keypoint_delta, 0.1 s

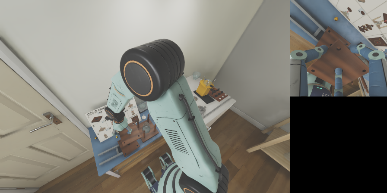R -152 645 286, -1 100 0, 74 1 67, 59, tips 0 -36 145, 32 18 146, -34 20 146. Base. Camera 811, 0 73 69, 100 0 0

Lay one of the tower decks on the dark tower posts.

R538478528514501509490499491t500529488i461480479m541477478 B500500500
